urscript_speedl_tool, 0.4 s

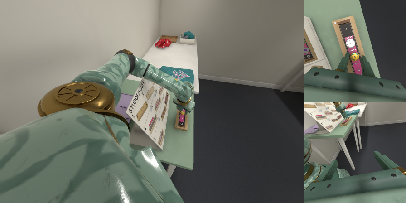R 287 499 -165, -4 42 91, 100 -3 6, 110. L 194 520 446, 22 95 23, 71 0 -70, 35. Base. Head 60 45. Camera 570, 0 70 71, 100 0 0

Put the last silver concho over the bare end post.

speedl(in_tool([0.000, 0.000, 0.000, 0.00, 0.00, 0.00]), a=5) # right
rq_move(0) # right
speedl(in_tool([0.079, -0.060, -0.098, 0.16, -0.01, -0.45]), a=5) # left
rq_move(167) # left
set_base([0.000, 0.000, 0.000])
set_head([0.00, 0.00])
